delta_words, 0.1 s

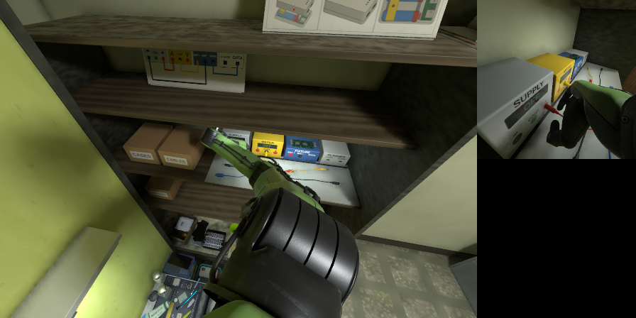R -3 608 660, -2 89 45, 100 0 5, 13, tips 18 27 106, 18 67 108, 6 44 74, -10 40 66. Base. Head -63 45. Camera 1610, 0 71 71, 100 0 0

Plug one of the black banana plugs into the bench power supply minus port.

R left 14 near 7 tipaway 2 ccw 8 open 3t499498500i499502500m500500500r500499499 B500500500 E500500
